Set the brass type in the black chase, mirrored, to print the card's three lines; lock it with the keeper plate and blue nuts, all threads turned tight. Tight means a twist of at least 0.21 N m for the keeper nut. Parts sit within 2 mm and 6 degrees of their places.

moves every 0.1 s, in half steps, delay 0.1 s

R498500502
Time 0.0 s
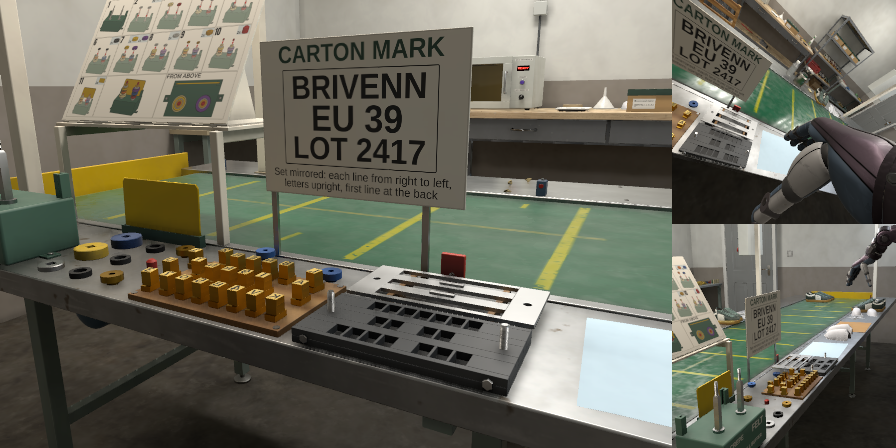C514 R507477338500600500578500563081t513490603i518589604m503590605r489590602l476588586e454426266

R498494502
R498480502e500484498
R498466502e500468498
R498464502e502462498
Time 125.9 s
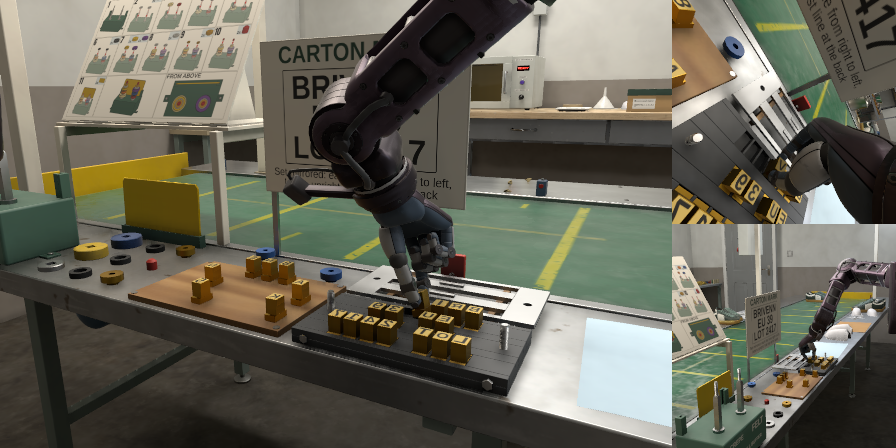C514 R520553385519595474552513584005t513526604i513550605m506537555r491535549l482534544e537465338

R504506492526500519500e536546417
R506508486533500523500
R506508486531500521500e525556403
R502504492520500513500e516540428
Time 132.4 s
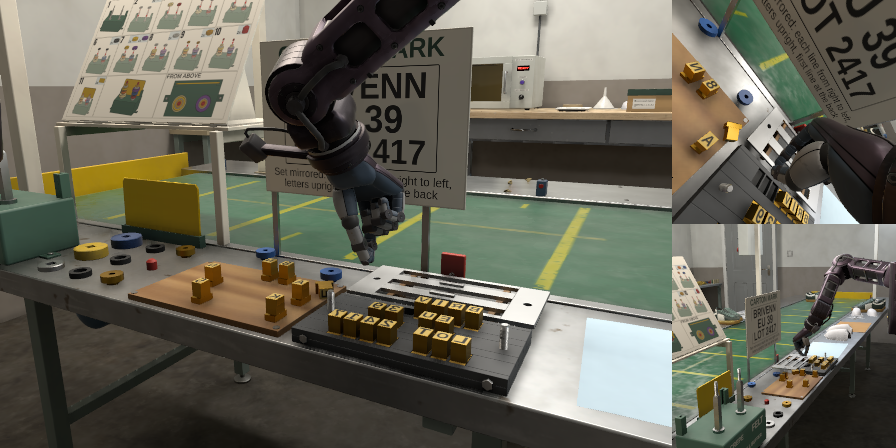C514 R511545390515596478551511585000t513533604i514544605m505536558r492534552l482533547e535460341

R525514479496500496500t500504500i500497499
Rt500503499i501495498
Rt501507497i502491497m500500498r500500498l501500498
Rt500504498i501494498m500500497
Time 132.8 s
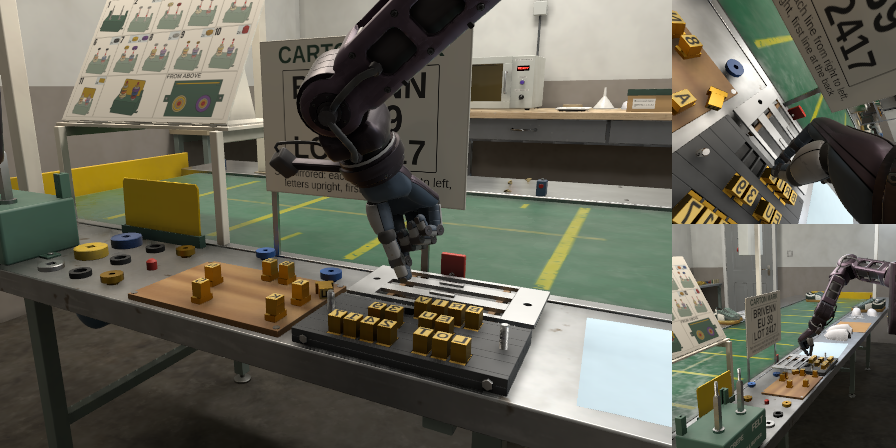C514 R516547386517595476551513585000t513534605i514544605m505537562r492534555l482533550e536461339

R498498500
R498490500t500501500i499499500m500500499
R496480500t500493500i499509501m500500502r500500501l500500501
R486480510504498504500t500487500i498516500m500500503r500500502
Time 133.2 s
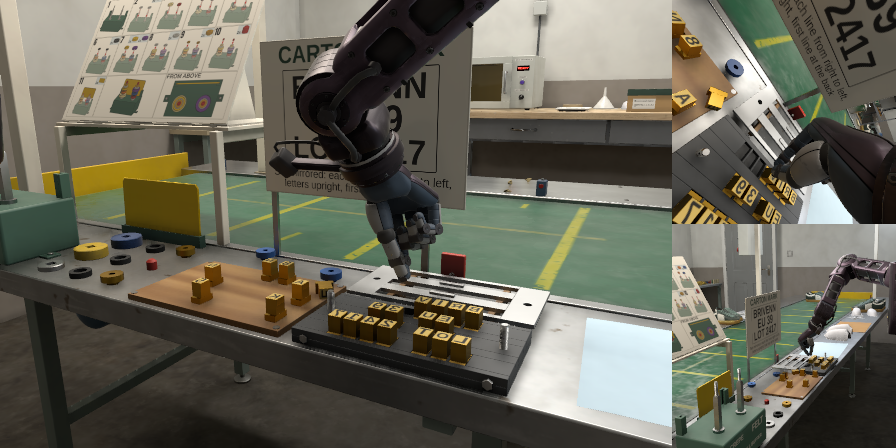C514 R516546386517595475551513585000t512533604i514543605m505537559r492534553l482533548e536461338

R469490523510496508500t500486500i499516500
R451500537516494512500l500500501
R439504546518494514500l500500501
R435504552522492517500
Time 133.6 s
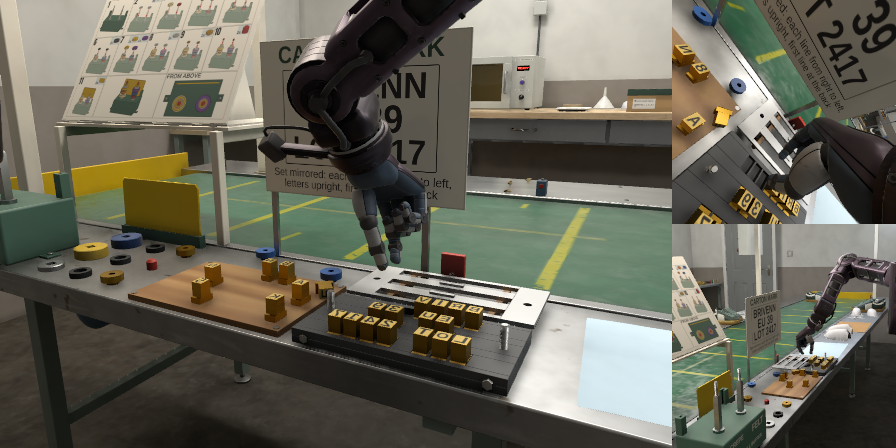C514 R509544392512598483548509587016t512520604i513559606m505537562r492534555l482533549e535462341

R433504552522492517500
R443502545520494515500
R457502533516496510500
R473500519510496506500
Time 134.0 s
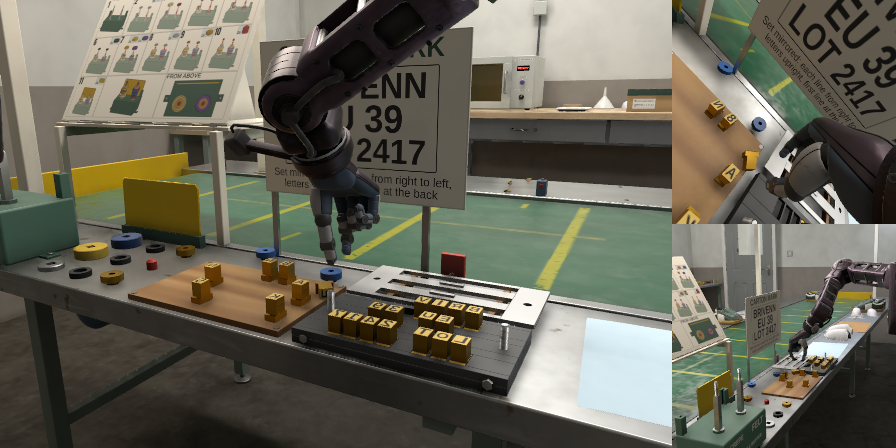C514 R498545401503600496543503590017t512518604i513560606m505537562r492534555l482533550e533466345

hold
hold
hold
R498498500498484500500t501497500i500503500
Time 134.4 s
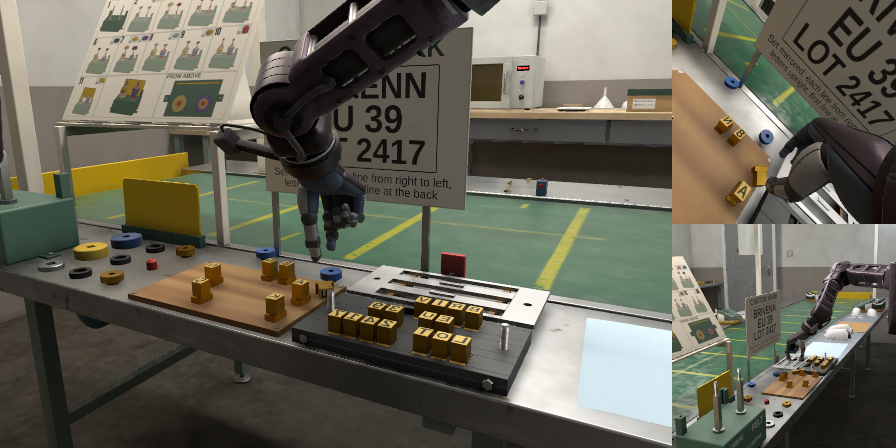C514 R495545404500600500542500591017t512518604i513560606m505537562r492534555l482533550e532468347

R498496500498464500500e515496476
R500496500496446500500t500497500e521506465
R498502500496436500500e523510461
R498518500498444500500e513516476
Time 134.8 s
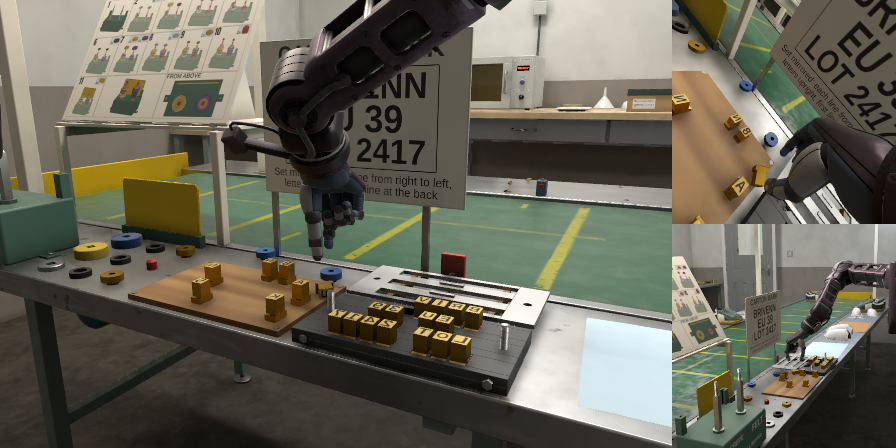C514 R495545404500600498515502599021t513516604i513563606m505537562r492534555l482533550e536468341

R498530502498458502500e508522486
R498526502498476500500e504522494
R498512500e502514496
Re500500500
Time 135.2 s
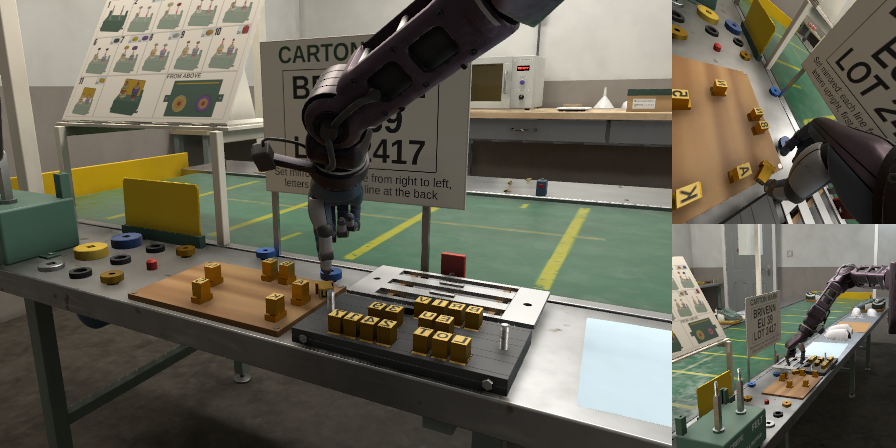C514 R495550404501600496489504599022t513515604i513563606m505537562r492534555l482533550e537472339

hold
hold
hold
R498508498506498502500
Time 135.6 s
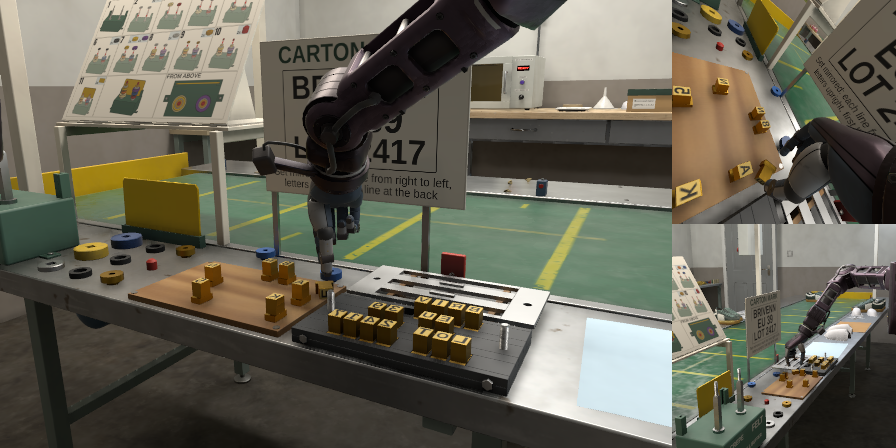C514 R495550404501600496489504599022t513515604i513563606m505537562r492534555l482533550e537471339

R496518496512496502500
R496534496510496502500e509550478
R498542498e504556482
R498530500
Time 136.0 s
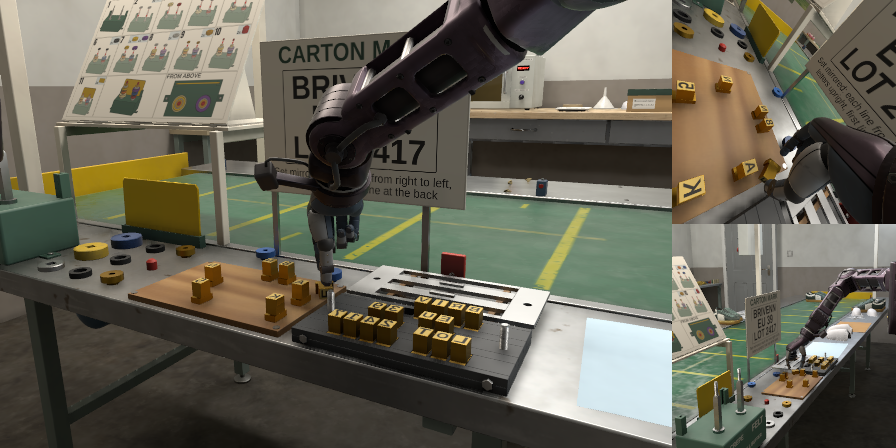C514 R495554404499600502487498599022t513515604i513563606m505537562r492534555l482533550e538477337

hold
R498500498
hold
hold
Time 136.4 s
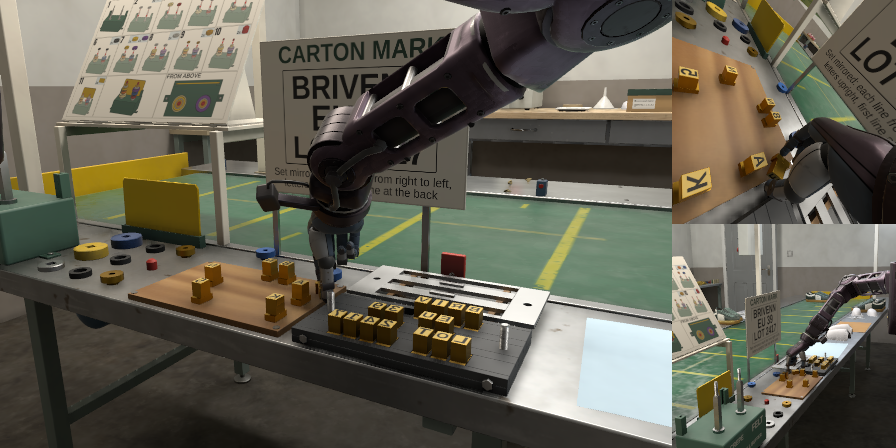C514 R495557404499600502487498599022t513515604i513563606m505537562r492534555l482533550e538482336

R498500500t500506500i500494500
hold
Ri500494500
Rt500504500i500494500
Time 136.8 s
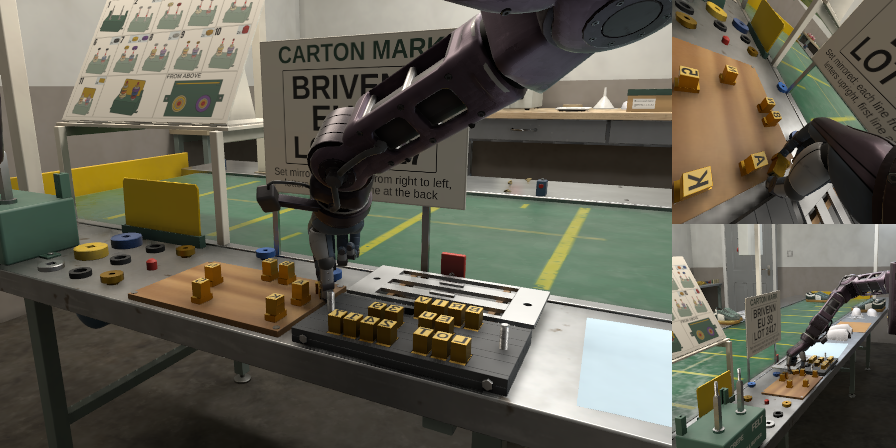C514 R495558403499600502487498599014t513521605i513557606m505537562r492534555l482533550e538482336

Rt500504500i500496500
Rt500502500i500496499
Rt501507498i501492497m500500498r500500498l500500499
Rm500500497l500500498
R498492500t501509498i501491498r500500497
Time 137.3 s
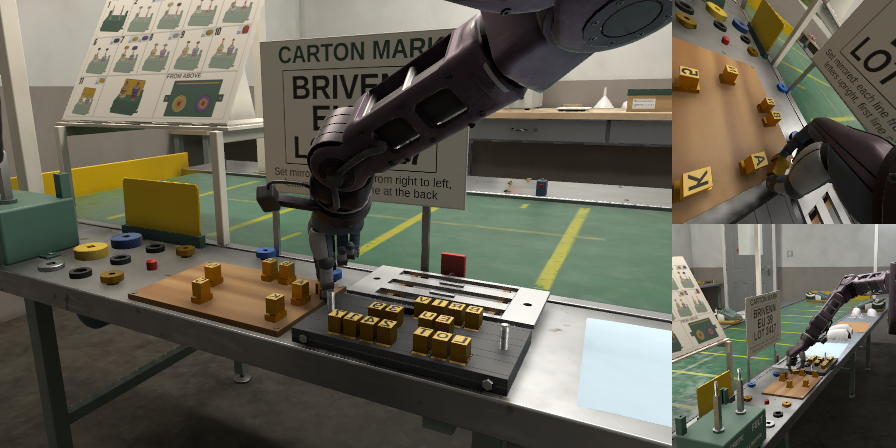C514 R495558403499600502487498599013t513521604i513555605m505537561r492534554l482533549e538482336

R498482500i501492499m500500497l501500498
R498462500t500508499m500500497r500500498l501500498
R498442500i501492498r500500498
R494436508
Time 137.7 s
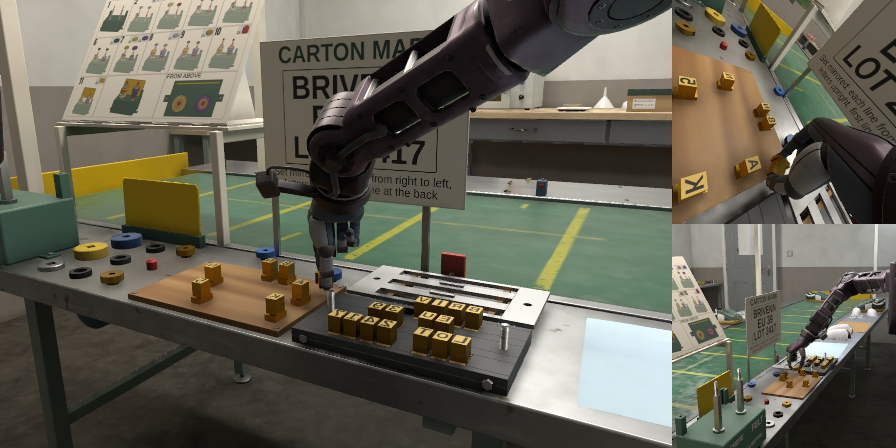C514 R495551404499600502487498599013t513521605i513555606m505537557r492534551l483533546e539477335

R485450524496504500500m500500498r500501498l500501498
R481494526
R488550518
R496568504
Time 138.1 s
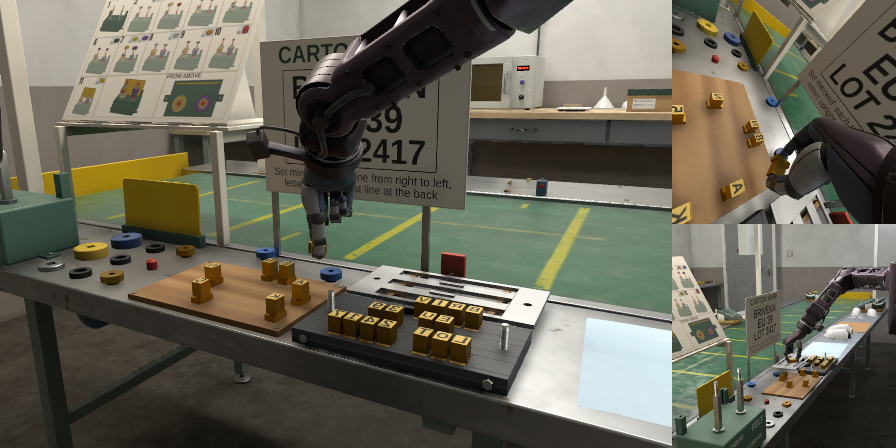C514 R492547407499600500489500599013t512521605i513555606m506537556r492534550l482534545e537473338

R500542498
hold
hold
hold
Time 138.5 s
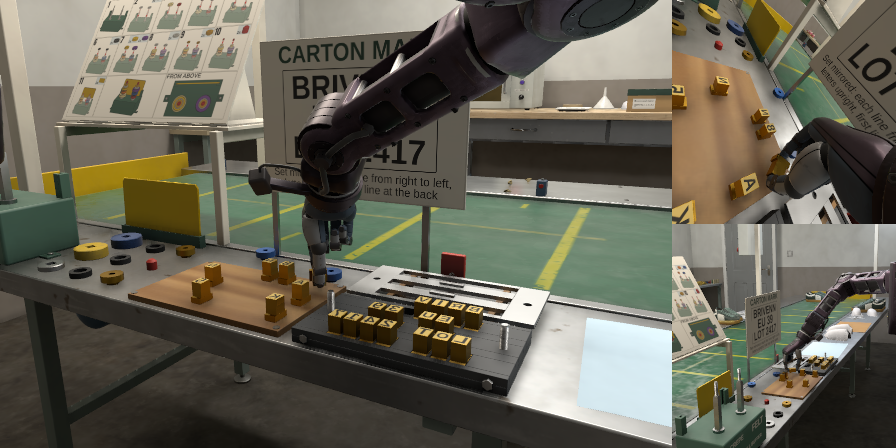C514 R493555407499600500489500599013t512521605i513555606m506537555r492534549l482534545e536480340

R498480500t501506499i501495499r500501499
R498460500500504500500t500502500i500498500r500501500
R498450500500518500500t500499500i500501500r500499500e502470500
R498456498498536500500t500497500i500502500r500499500e498480506
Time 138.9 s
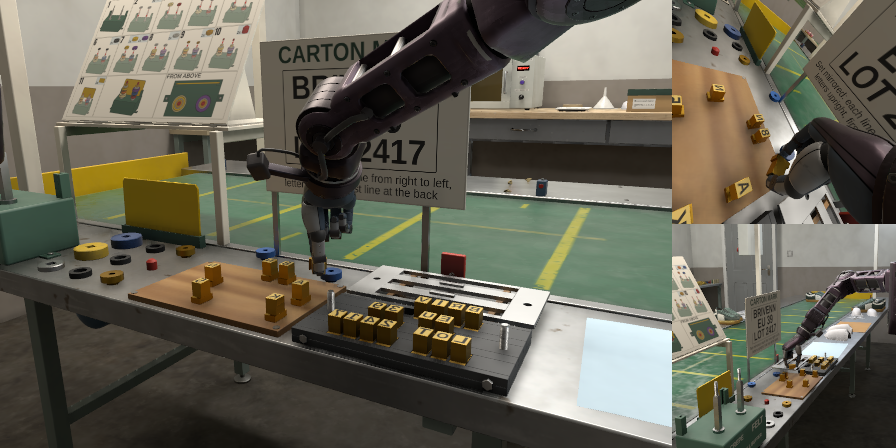C514 R493549407499600500494500600014t513520605i513556606m506537555r492535549l482534545e537476339

R498470498498554500500e494502512
R498488496500564500500e485516524
R498500496500572500500t500501500i500502500m500500503r500500503l500500501e479516535
R498500496498572500500t500502500i500501500m500500505l500500503e469500549
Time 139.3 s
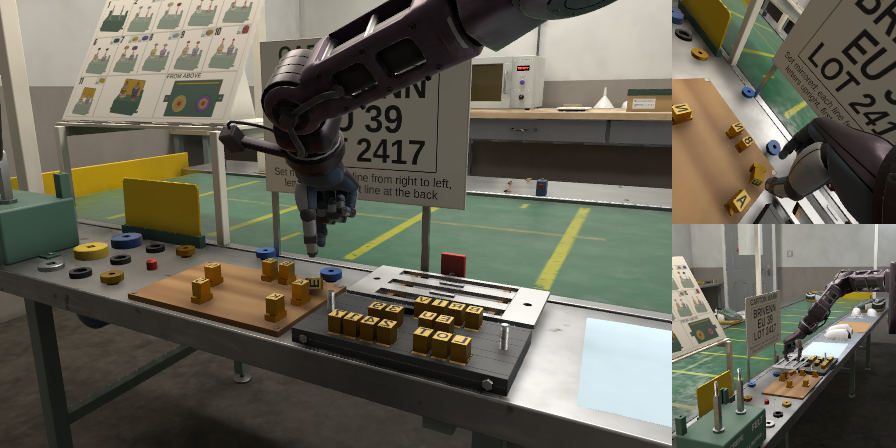C514 R493545407499600500536500593017t512518605i513558606m506537556r492534550l482534545e534477344

R498500496498572500500m500500505r500499503l500499503e460478559
R498498498498574500500t500502500m500500504r500499502e452458567
R498500498498574500500l500500501
R500498496498574500500r500500502l500500501e428430570
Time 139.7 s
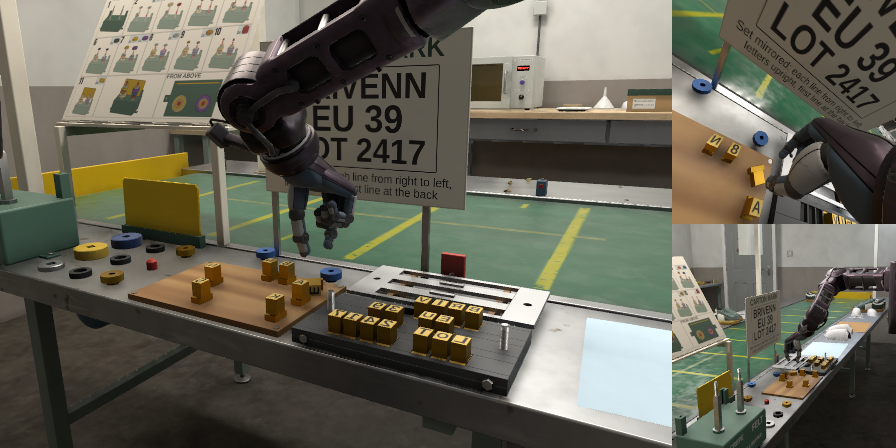C514 R493545406498600500573502568015t513520605i513558606m506537561r492533553l482533547e528473353

R502498496498574498500m500500501l500499502e426428562
R500498498498572498500r499501502l500499502e429450552
R498508498498560500500e447478537
R498514496500542500500e463494525
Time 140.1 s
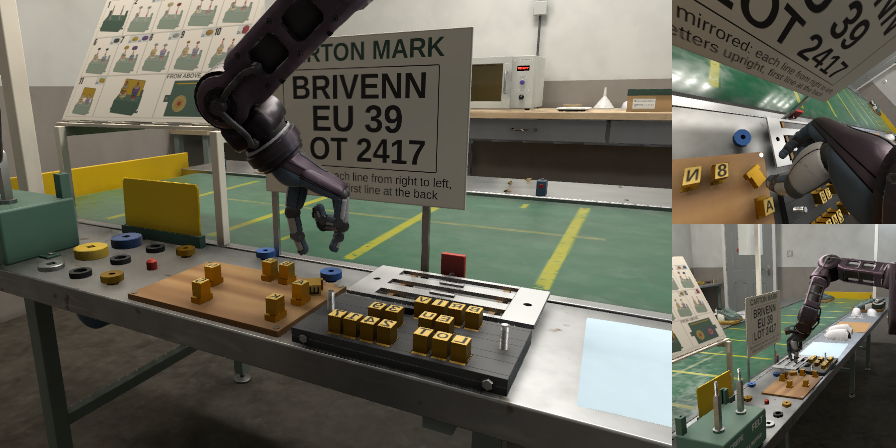C514 R493546406498600500598502519015t513520605i513558606m506537562r492534555l482532550e511460367

R500512498500522500500e480498513
R498504500500508500500
hold
hold
